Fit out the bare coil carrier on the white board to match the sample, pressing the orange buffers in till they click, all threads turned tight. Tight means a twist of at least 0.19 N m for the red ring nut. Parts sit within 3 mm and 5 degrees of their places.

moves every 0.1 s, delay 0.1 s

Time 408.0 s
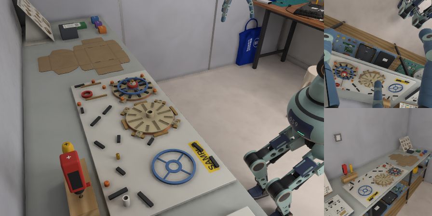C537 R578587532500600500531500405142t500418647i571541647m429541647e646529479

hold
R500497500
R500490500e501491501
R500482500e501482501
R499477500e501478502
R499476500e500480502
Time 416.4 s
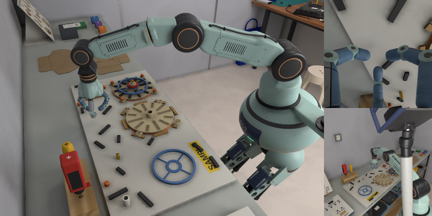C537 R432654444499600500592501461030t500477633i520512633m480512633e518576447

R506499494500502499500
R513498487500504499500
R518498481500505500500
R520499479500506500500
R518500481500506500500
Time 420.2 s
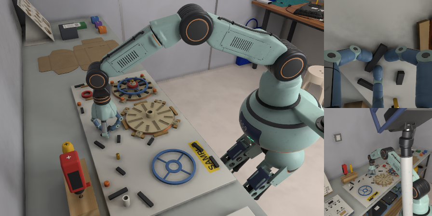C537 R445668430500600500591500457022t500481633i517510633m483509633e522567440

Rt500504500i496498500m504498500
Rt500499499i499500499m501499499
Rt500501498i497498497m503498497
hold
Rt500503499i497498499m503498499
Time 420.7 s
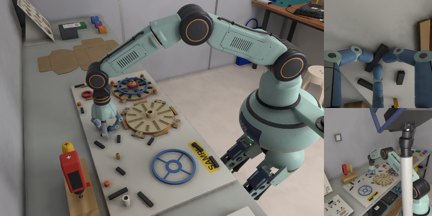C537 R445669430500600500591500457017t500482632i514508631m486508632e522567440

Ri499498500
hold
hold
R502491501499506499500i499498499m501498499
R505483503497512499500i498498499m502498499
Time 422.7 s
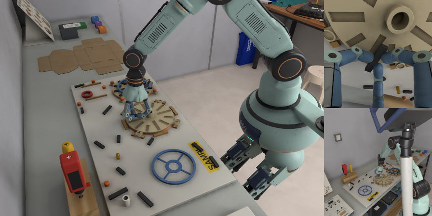C537 R471660442494599489542493409015t500483632i513508632m488508632e539539448

R501509503
R500508501
R500506500
R500504500
R501503501
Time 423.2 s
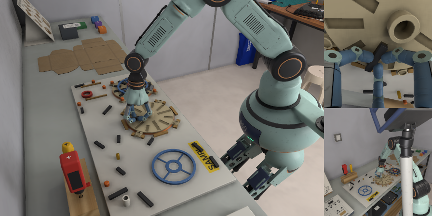C537 R472664443493599489542493409015t500483632i513508632m488508632e538541448

R501502502t500502499i499499499m501498499
Rt500501500i500499500m500499500
Rt500499500i501500500m499501500
Rt500497500i503501500m497502500
Rt500496500i504502500m497502500
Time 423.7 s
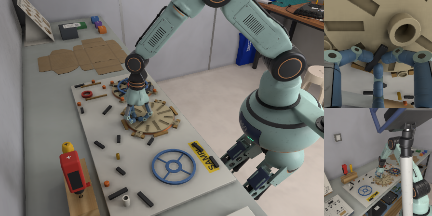C537 R472665443493599489542493409017t500481633i513508632m487509632e537541448

hold
Rt500499500m497501500
Ri502501501
Rt500499500i503501501m496501500
R500497500i503501501
R500494500
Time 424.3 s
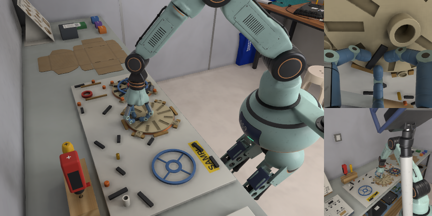C537 R472665444493599489542493409026t500479633i518510632m482510632e538541448

R500495500
hold
hold
R498492497501507500500t500499500i501501500m499501500
R494484493501516499500
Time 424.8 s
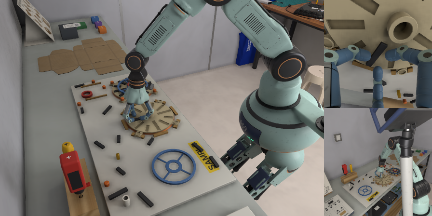C537 R472663444493599489542493409028t500478633i519511633m481511632e538540448

R486481484502522498500
R477482475502526497500
R468487466502529497500
R463493460502530497500
R462497459502530497500
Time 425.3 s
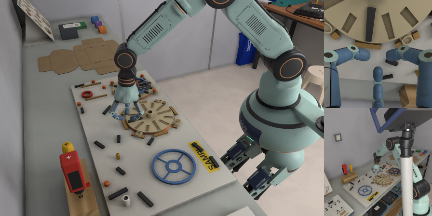C537 R462655433493600495501495400030t500477632i520512633m480512632e537542443

R464500461501530497500
R469501467500529497500
R474500472500528497500
R480500479500522498500
R485500485500514499500
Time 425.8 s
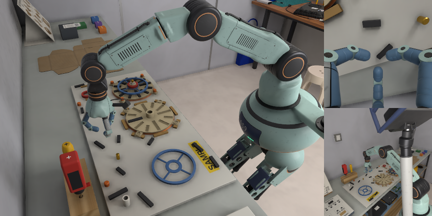C537 R444654414499600500448500414030t500477632i520512633m480512632e525563433

R491500492499507500500
hold
hold
hold
R500507500
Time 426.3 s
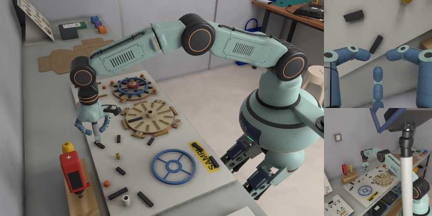C537 R440654410500600500437500422030t500477632i520512633m480512632e522571431

R499515501
R499521501
R499522501
R500520500
R500517500
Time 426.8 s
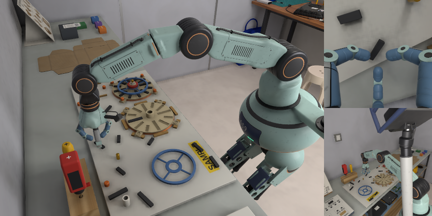C537 R440662411500600500437500422030t500477632i520512633m480512632e521575431

R500512500
R500508500
R500505500
R500503500
hold
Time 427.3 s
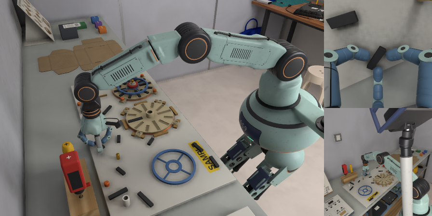C537 R440668411500600500437500422030t500477632i520512633m480512632e520578430

Rt500505500i496497500m504498500
hold
Rt500505500i496497500m504498500
Rt500504500i495498500m504498500
Ri495498500m504498500
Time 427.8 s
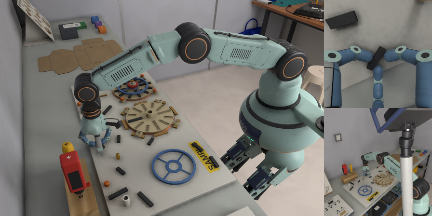C537 R440668411500600500437500422022t500482632i517509633m483510632e520578430

Rt500498500m504497500
Rt500500499i498498498m501499499
Rt500502498m501498498
Rt500505498i498497498m502498498
hold
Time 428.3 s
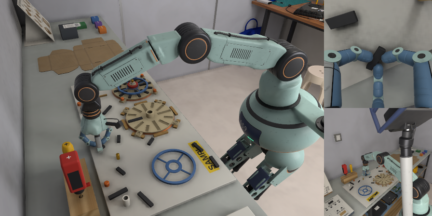C537 R440668411500600500437500422016t500482632i513508632m486508632e520578430

hold
Rt500502499m501498499
hold
R500499500500502500500
R500493500500509501500
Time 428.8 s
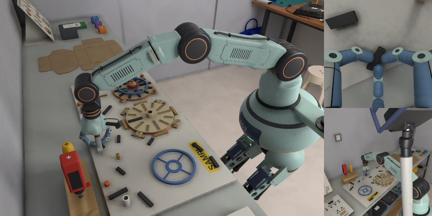C537 R440668411500600500437500422015t500483632i512508632m487508632e520578430

R502486502501517502500
R509480507501525502500
R517479512501530502500
R525482520502533502500
R533486526502533502500
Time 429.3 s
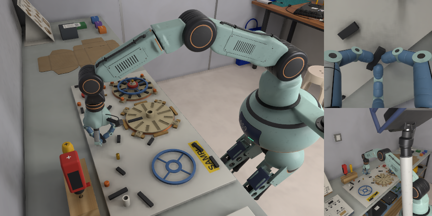C537 R443661414497600502414498449015t500483632i512508632m487508632e524566432

R537492529502533502500t500503499i500497499
R539496531503533501500
R536499529503533500500
R533500526503534500500t500503498m500497499
R527501521503534499500
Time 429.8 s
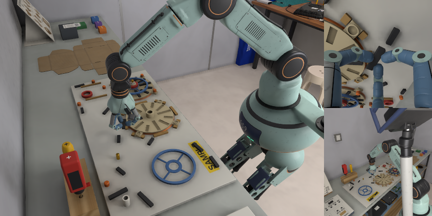C537 R463657429496600508400495509015t500483633i513507632m487508632e536545437

R522502517503532499500
R516505513503525499500
R511507509502517499500
R505505504501508499500
hold
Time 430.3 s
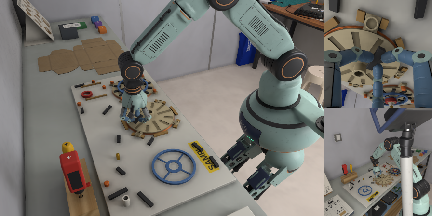C537 R474659437502599513417494556015t500483632i513507632m487508632e539541439

hold
R500505499501500502500
R499510499501501503500
R499511499
R499509500500500501500
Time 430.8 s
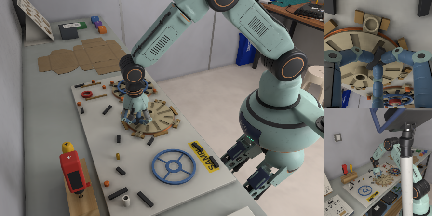C537 R474661438501599515419492558015t500483632i513507632m487508632e538542439

R500507500
R500504500
R500503499
R500502498t500502499i500498499m500498500
Rt500501500i500499500m500499500
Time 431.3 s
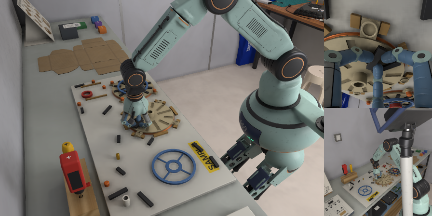C537 R474665437500599515419491558015t500483632i513507632m487508632e537543438

Rt500499500i501500500m499501500
Rt500497500i503502500m497502500
Rt500497500
Ri503501500
Rt500498500
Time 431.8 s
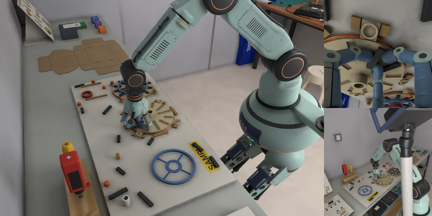C537 R474665437500599515419491558020t500481632i515509632m485509632e537544438

hold
R500499500t500497500i502501500m498501500
R500496500
R500494500t500499500i503502500m498501500
R500496500
Rm499501500
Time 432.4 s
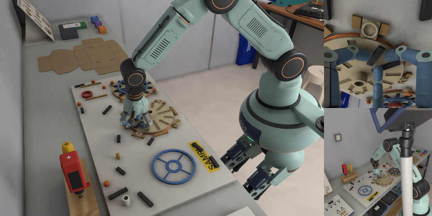C537 R474664437500599515419491558027t500477632i518510632m482511632e537543438

R500500500
hold
R500499500500499500500m499500500
R498493498499494500500
R495486495498488500500
R490483489496482499500
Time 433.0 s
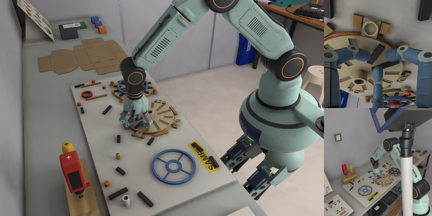C537 R474662437499599514417492555029t500477632i519511632m481511632e538542438

R484483483495478499500
R478487478496476499500i501500500
R474491474496476498500
R476496476495476497500
R479498479495477498500
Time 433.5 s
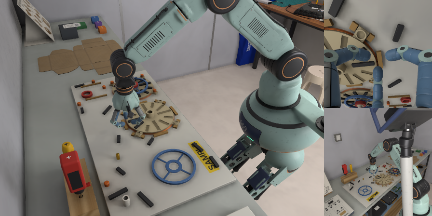C537 R464654427498600506402497519029t500477632i520511632m480511632e537544437

R484500484497482499500
R489500488498488499500
R494500493
hold
R500500500500500500500
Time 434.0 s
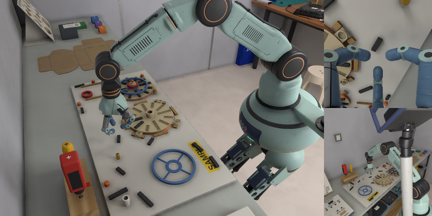C537 R456654419500600500400500490029t500477632i520511632m480511632e532551435

hold
hold
R499508501
R499516501
R499521501
R499521500
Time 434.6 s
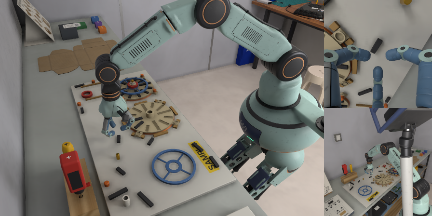C537 R456657419500600500400500490029t500477632i520511632m480511632e530553435

R500520500
R500517500
R500512500
R500508500
R500505500
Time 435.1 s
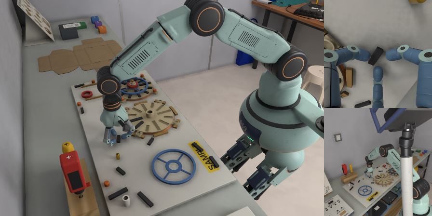C537 R456667419500600500400500490029t500477632i520511632m480511632e528558434

R500503500
hold
R500500500500499500500t500505500i496498500m504498500
hold
Ri496498500
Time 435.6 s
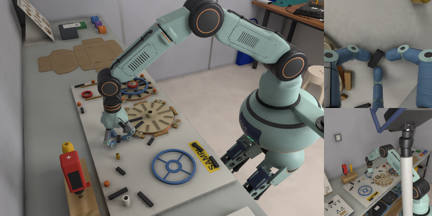C537 R456668419500600500401500490028t500478632i520511632m481511632e527559434

Rt500503500i496498500m504498500
Rt500503500i496498500m504498500
Rt500499500i499500500m500499500
Rt500500499i498499498m502499498
Ri498498498m502498498
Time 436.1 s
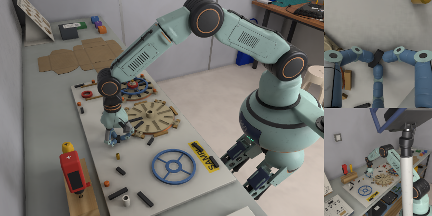C537 R456668419500600500401500489018t500483633i515509633m486509633e527558434

Rt500503499i497498498m503498498
hold
hold
hold
R502491501501502501500
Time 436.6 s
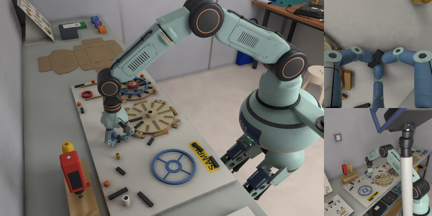C537 R456668419500600500401500489016t500483632i513508631m487508631e527559434

R505482502503504502500
R515478507504505502500
R525479512505505502500
R535483517505506502500
R541489520506507502500
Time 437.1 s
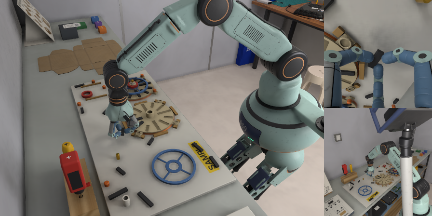C537 R464659423496600507400497497015t500483632i513508631m487508631e537545435

R539495519506506502500
R532500516506506501500
R523504512505505500500
R516507508503503500500
R508505504
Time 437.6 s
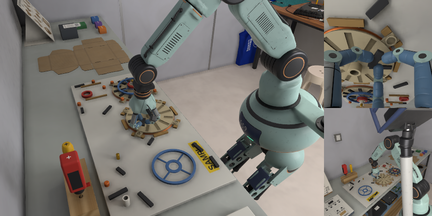C537 R481658432494598516400493507015t500483632i513508631m487508631e545536436

R503502501501501500500
hold
hold
R500506500500499498500t500503499i499497500m501497500
R500512500500499497500
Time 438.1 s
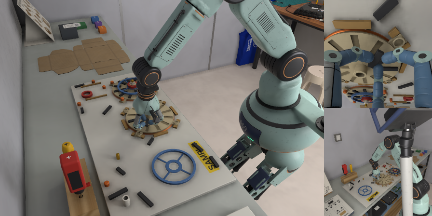C537 R482659432494598518401493508015t500483632i513508631m487508631e545536436

R499512500
R500509500
R501506500
R500504500
R500502499
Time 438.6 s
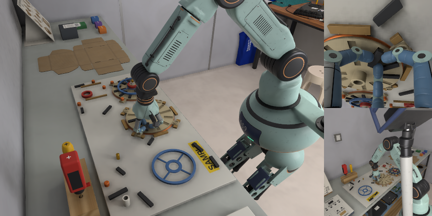C537 R483664432497598518400496507015t500483633i513508632m487508632e542539435

R501501498t500502498i499498499m501498499
Rt500501500i500499500m500499500
Rt500499500i501501500m499501500
Rt500497500i503502500m497502500
Rt500496500i504502500m497502500
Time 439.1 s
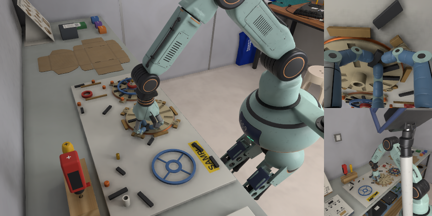C537 R483665432497598517400495507016t500483633i513508632m487508633e542539435

hold
Rt500499500i503501500m497501500
hold
Rt500498500i503501500m497501500
R500497500t500498500
R500494500m498501500
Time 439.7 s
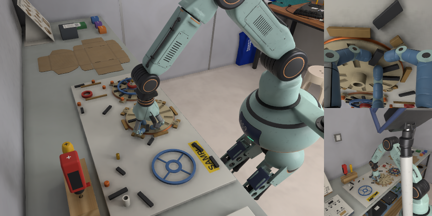C537 R483665432497598517400495507025t500479632i518510632m483510632e542539435

hold
hold
R500500500
hold
R500500500498500500500t500501500m501500500
R500502500490497498500i499500500
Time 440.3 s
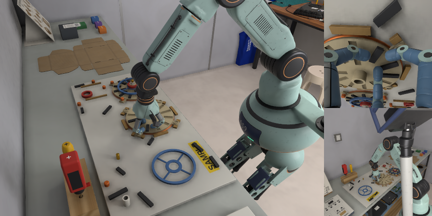C537 R483663432497598517400495507029t500477632i519511632m481511632e543538435

R500504501483495496500
R500504501487497497500
R500503500t500505500i496498500m504497500
hold
Ri496498500m504497500
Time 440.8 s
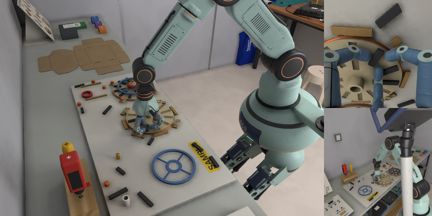C537 R483665431500600500400500504026t500479632i518511632m482511632e541538440

Rt500499500i500499500m501499500
Rt500500499i499499499m501499499
R499500501500501500500t500501499m502499499
R499500502500503500500
R499500502500505500500
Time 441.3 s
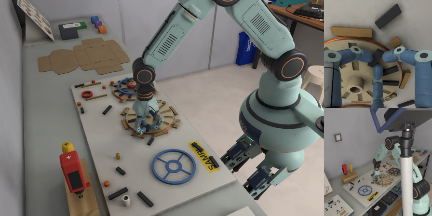C537 R483665431500600500400500505018t500482632i515509632m486508632e541538440

R499500502500505500500
Rt500499500m499500500
Rt500498501i502501501m497501501
Rt500497501i503502501m496502501
hold
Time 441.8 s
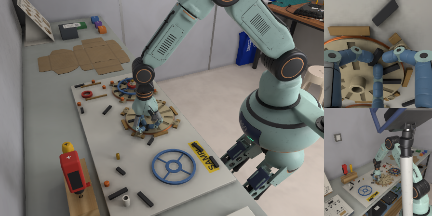C537 R482665432500600500401500510018t500482632i515509631m486508632e541539440

hold
Rt500498500i502501500m497502500
R500497500t500498500
R500494500
R500495500
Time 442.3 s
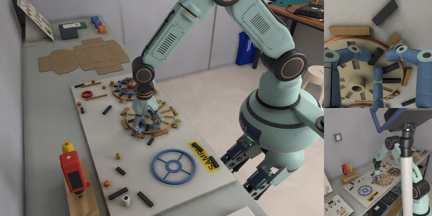C537 R482664432500600500400500510027t500478633i518511632m481511633e542538440

hold
hold
hold
R500502500500501500500m501499500
R500503500500502500500
R500503500
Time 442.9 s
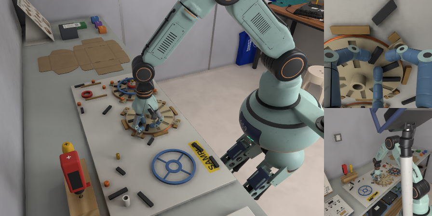C537 R482664432500600500401500511028t500478633i519511632m481511633e542538440

R500503500
hold
hold
Rt500505500i496498500m505498500
R500500500
Rt500505500i496498500m505498500
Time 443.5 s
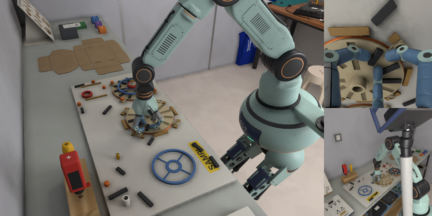C537 R482665432500600500401500512026t500479633i518511632m482510633e541538440

Rt500500499i499500500m501499500
Rt500501499i498498499m503498498
Rt500502500i498499500m501499500
Rt500501500i498498499m503498499
Rm502498499
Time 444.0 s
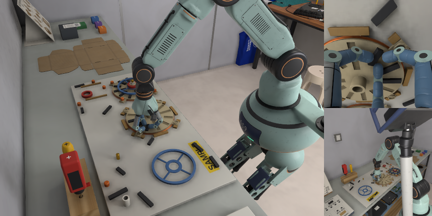C537 R482665432500600500401500512016t500484632i514508632m487508632e541538440

Rt500502499i498498499m503498498
R499500500
R498500500500499500500
R497500500
R497500500500499500500i499499499
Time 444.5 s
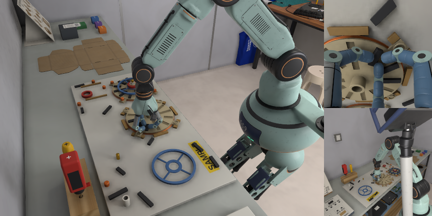C537 R482665432500600500401500511014t500483632i512508632m489508632e541539440

Rt500501499i501500500m499499500
Rt500499500i503502501m495501501
Rt500497500i505503501m493503501
Rt500497500
Rt500497500
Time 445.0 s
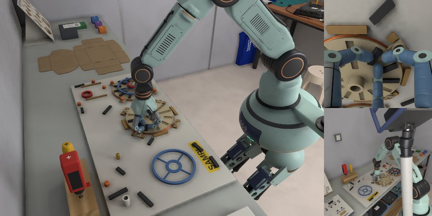C537 R481665432500600500401500510018t500482633i514509632m486508632e541539440

Rt500499500
Ri501500500
Rt500499500i502501500m498501500
R500497500
R500494500
R500495500
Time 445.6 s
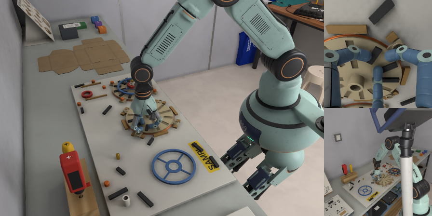C537 R481663432500600500401500510027t500478633i519511633m481511632e541538440

hold
hold
R499492497500495500500t500499500i501501500m499501500
R497485492500489500500
R494482482500484500500t500499500
